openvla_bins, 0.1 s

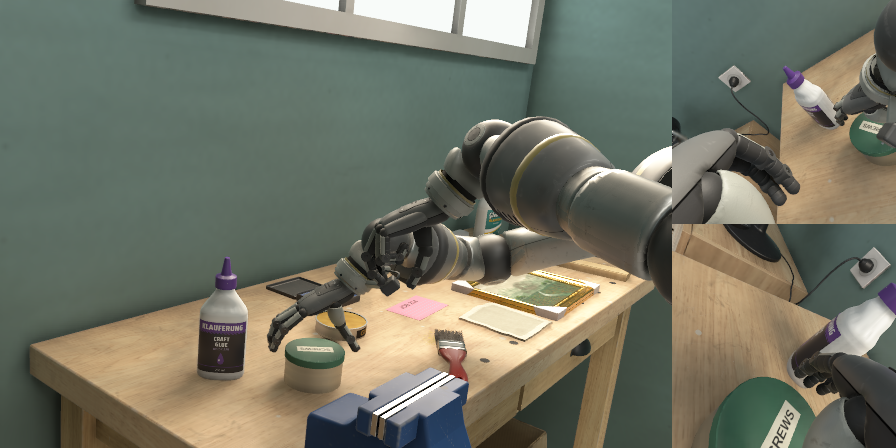R -34 195 1052, -9 97 22, -98 -5 -20, 81, tips 12 -25 95, 18 103 95, 4 104 97, -10 104 93, -24 100 76. L 78 69 873, -9 97 23, 97 14 -20, 25, tips 13 -20 104, 20 -58 106, 5 -58 106, -8 -33 55, -18 -33 50. Camera 480, 9 -97 -23

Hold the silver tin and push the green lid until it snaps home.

128 128 127 128 128 128 255 128 131 130 128 125 130 128 125 130 128 125 130 128 126 130 128 128 128 128 128 128 77 128 128 128 128 128 128 128 128 128 128 128 128 128 128 128
